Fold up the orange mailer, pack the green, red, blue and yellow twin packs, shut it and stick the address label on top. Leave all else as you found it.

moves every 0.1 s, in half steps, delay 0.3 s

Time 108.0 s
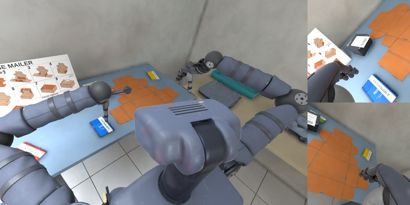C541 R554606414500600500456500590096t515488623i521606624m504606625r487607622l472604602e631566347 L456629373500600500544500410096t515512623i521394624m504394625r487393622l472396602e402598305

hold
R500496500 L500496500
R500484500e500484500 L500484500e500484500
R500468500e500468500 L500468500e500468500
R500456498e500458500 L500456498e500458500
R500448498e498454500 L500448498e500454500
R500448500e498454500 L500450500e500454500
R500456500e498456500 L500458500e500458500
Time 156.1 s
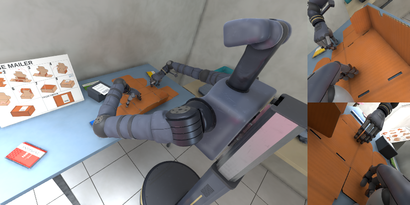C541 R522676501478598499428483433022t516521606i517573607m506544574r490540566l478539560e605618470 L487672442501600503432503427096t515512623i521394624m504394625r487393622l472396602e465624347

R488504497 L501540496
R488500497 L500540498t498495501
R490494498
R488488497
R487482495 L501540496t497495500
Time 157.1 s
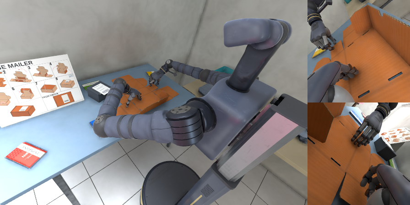C541 R520671499478598500427484433024t517519608i517573607m506544574r490540566l478539560e606617470 L487673442501600503432503427096t515512622i521394624m504394625r487393622l472396602e465624347

R475484484
R473490483t501505499
R485496492 L500540498
R507506512e507494504 Lm500497501
R522520528e510496502 L499540496
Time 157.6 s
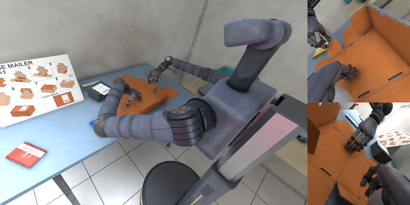C541 R517664496478598500428483433023t516520606i517573607m506544574r490540566l478539560e606615471 L487672442501600504432503427096t515513622i521394624m504394625r487393622l472396602e465625347

R527530533t500500501 L497540493
R522538528t500497501
R515544522t500497501
R507538514
R502520509
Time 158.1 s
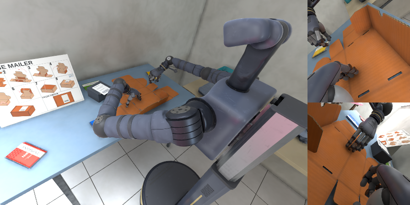C541 R519665498478598499428483433019t517524605i517573607m506544574r490540566l478539560e607615472 L487672442501600503432503427096t515511622i521394624m504393625r487393622l472396602e465624347

hold
Lm500499501
hold
R497506505
hold
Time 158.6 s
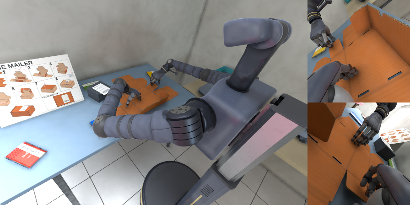C541 R522671501478598499428483433022t517522606i517573607m506544574r490540566l478539560e606617471 L487672442501600503432503427096t515511622i521394624m504393625r487393622l472396602e465624347

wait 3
Lm500500502
Lt498497500
hold
hold
R493518503
R490532500
R485530492
R479516487 Lm500501502
R477502484
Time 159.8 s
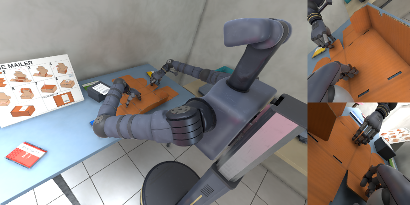C541 R522673500478598499428483433022t517522606i517573607m506544574r490540566l478539560e605617470 L486672442501600503432503427096t515511622i521394624m504393625r487393622l472396602e465624347

R479492487
R481476491
R485462494
R477460486
R465468475e497484505
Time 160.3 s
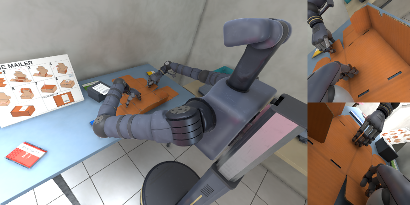C541 R517674496478598499428483433022t517521606i517573607m506544574r490540566l478539560e604619469 L486672442501600503432503427096t515511622i521394624m504393625r487393622l472396602e465624347

R456476467 Lm499502501
R455486465t499500500
R453500464
R453510464
R455526465 Lm500502502
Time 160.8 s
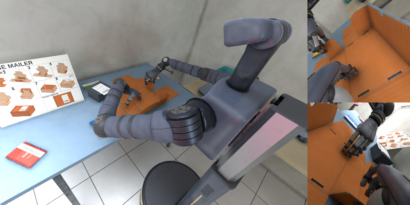C541 R510664489478598499428483433022t517521606i517573607m506544574r490540566l478539560e604615471 L487672442501600503432503427096t515511622i521394624m504393625r487393622l472396602e465624347

R460538470
R468542480
R479540487
R487534495
R492526500t501501500
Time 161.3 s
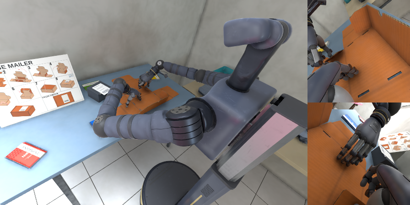C541 R499668479478598499428483433022t516521606i517573607m506544574r490540566l478539560e596618468 L487673442500600503432503427096t515511622i521394624m504393625r487393622l472396602e465624347

R494516501
Lm500503503
Lt498496501
R497504503
R507464514e519478517
R521418525t501500501e533458533
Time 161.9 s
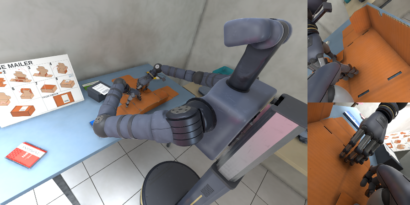C541 R497673477478598499428483433022t516521606i517573607m506544574r490540566l478539560e593621465 L487673442500600503432503427096t515511622i521394624m504393625r487393622l472396602e465624347

R545404535497500497500
R568420543493498494500
R589446550488498491500
R601470551486496489500
R611494545488496489500t499500499e571486513
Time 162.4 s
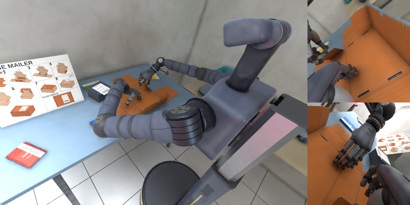C541 R502659481479598499428483433022t517521607i517573607m506544574r490540566l478539560e599614470 L487672442501600504432503427096t515512622i521394624m504394626r487393622l472396602e465624347

R614512538492498492500e583494507 Lm500502501
R616526532e591504499
R613536527e590506493
R611544524e587506488
R606548521e580504484
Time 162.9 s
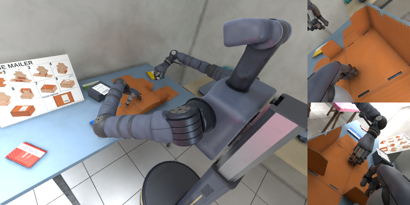C541 R531651491486599490428483433022t517521606i517573607m506544574r490540566l478539560e619609475 L487672442501600503432503427096t515511622i521394624m504393626r487393622l472396602e465624347

R578558517
R546566513
R519562509
R501546506499500498500
R495528505
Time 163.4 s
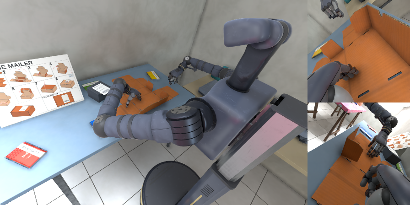C541 R560662497487599489428483433022t516521606i517573607m506544574r490540566l478539560e640611471 L487673442500600503432503427096t515512622i521394624m504394625r487393622l472396602e465624347

hold
Lm500503502
hold
hold
R497504503
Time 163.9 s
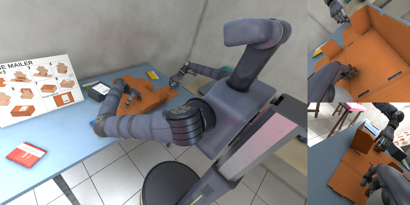C541 R563672497487599489428483433022t516521606i517573607m506544574r490540566l478539560e640615470 L487673442501600503432503427096t515512622i521394624m504393625r487393622l472396602e465624347

hold
Lm500503503
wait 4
R493516503
R492526500
R492526498
R492518500
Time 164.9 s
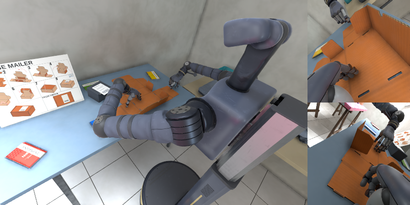C541 R563672497487599489428483433022t516521606i517573607m506544574r490540566l478539560e640615470 L487672442501600504432503427096t515512622i521394624m504394626r487393622l472396602e465624347

R490510500
R486506497 Lm500502501
R485504492 L501540496
R487504493 L502540499
R490500498 L502540499
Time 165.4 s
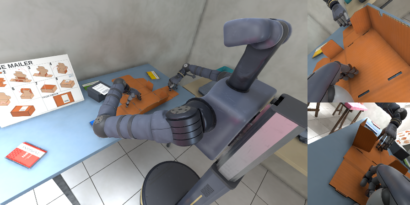C541 R561676496488599489428483433022t516521606i517573607m506544574r490540566l478539560e638617470 L487672442501600504432503427096t515512622i521394624m504394626r487393622l472396602e465624347

R490494498t501501500 L502540499
R490486498 L502540499
R489480495 L504540499
R487474495t501504498
R483470492 L504540499m500499503
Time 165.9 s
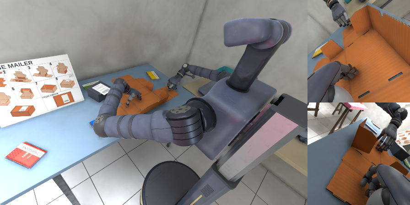C541 R560675495488599489428484433024t516519607i517573607m506544574r490540566l478539560e639617470 L487673442501600503432503427096t515513622i521394624m504395625r487393622l472396602e465624347

R480470487e505484505 Lm500498503
R479470485t500506498 Lm500496502
R476474482 Lm500495502
R472478479t501507498 Lm500494501
R470482479 Lm499493501
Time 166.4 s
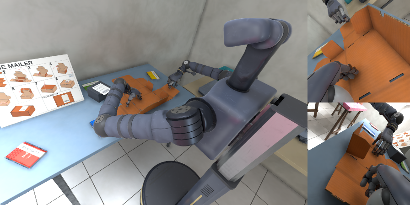C541 R558667493488599490428484433025t517518607i517573607m506544574r490540566l478539560e640613471 L487672443501600504432504427096t515513622i521394624m505398626r487393622l472396602e465625347

R469486476 Lm499492501
R467492476t501506499 Lm499492501
R472496481 Lm499491500
R495498503t502503501 L499542496m500491500
R521502525 L497542493m500490500
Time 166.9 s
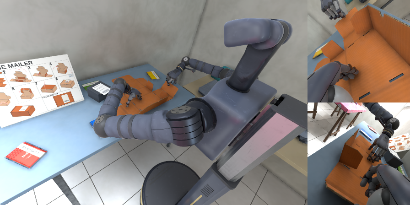C541 R553659488487599490428484433022t516521605i517573607m506544574r490540566l478539560e640611472 L487672443501600504432504427096t514512622i521394624m504397626r487393622l472396602e465625347

R539522542t500498501 L496542493t500497500
R544548548t499496501 L496542491m499491500
R539570542t499496501 L497542493
R527576533e495516495
R514550520 Lm499493499
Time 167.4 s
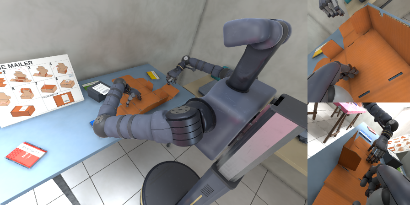C541 R555658490487599489428483433018t518525605i517573607m506544574r490540566l478539560e641611471 L487672442501600503432503427096t515509622i521394624m504394626r487393622l472396602e465624347

hold
R497506503 Lt500500501
R497504503 Lm499496500
Lt501499500m499497500
Lt501499500
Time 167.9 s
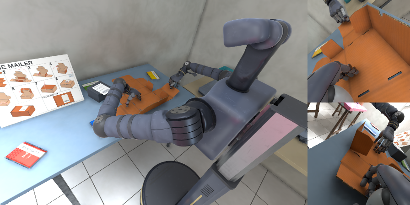C541 R562671496487599489428483433022t517521606i517573607m506544574r490540566l478539560e640614470 L487672442500600503431502427096t515509622i521394624m504390625r487393622l472396602e465624347

Lm500500501
R493504503 Lt501498501m500502502
Lm500503502
Lm500505502
Lt502498500m500505502
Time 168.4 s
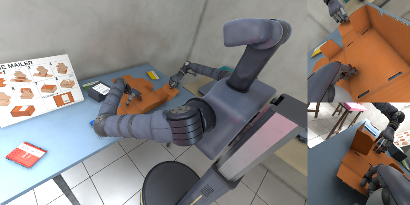C541 R563671496487599489428483433022t517521606i517573607m506544574r490540566l478539560e640614470 L487673442500600502431501427096t515510622i521394624m503388624r487393622l472396602e465624347

R497502503 L496540491m500506502
Lm500507502
R497508503 L497540493t502498501m500509503
R494522501 Lm500510503
R487528495 Lm501511503
R480520489 Lm501511503
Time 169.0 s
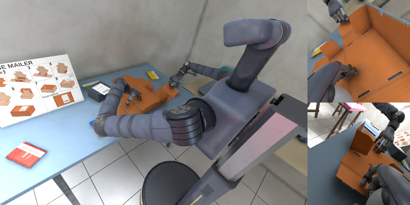C541 R562671496487599489428483433022t517521606i517573607m506544574r490540566l478539560e640614470 L487673442500600502431501427096t515510622i521394624m504388624r487393622l472396602e465624347

R477500484498500501500 Lm501511503
R476474482497500503500 Lm500512503
R474456481495502505500 Lm500513503
R470452479492500508500 Lm500514503
R467456476
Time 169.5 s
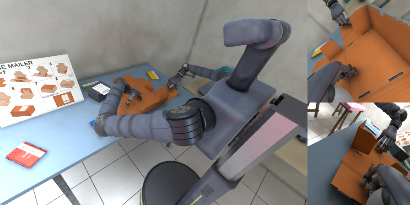C541 R559675493487598488428482433022t517521606i517573607m506544574r490540566l478539560e639616470 L487673443500600503431502427096t515511622i521394624m504390624r487393622l472396602e465624348

R463456473500500498500 Lm501515504
R461456472506500491500e493476511 Lm501516504
R461456472509500488500
R461458472509500488500 L495540488m501517503
R462460470508500492500
